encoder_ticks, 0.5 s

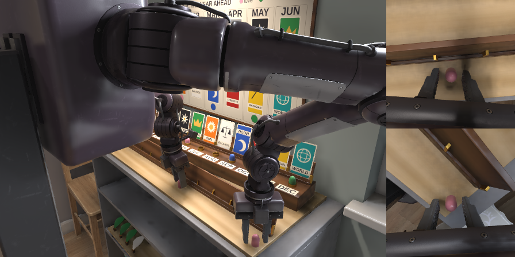R joints 79 57 -120 117 -56 -22 -80, 325 -231 917, 0 0 -100, 71 -71 0, 38. L joints 75 35 -114 111 -57 -31 -35, 376 105 918, 17 -4 -98, -26 -97 0, 38. Torso joints 892. Base. Camera -176 -530 1428, 65 67 -36, 71 -71 -2
2950,2695,680,3385,1410,1792,1140,38,2903,2448,755,3308,1397,1696,1651,38,892,0,0,2048

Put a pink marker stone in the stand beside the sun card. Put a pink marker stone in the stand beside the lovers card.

2950,2697,680,3386,1409,1793,1140,0,2904,2448,756,3307,1396,1697,1651,0,892,0,0,2048
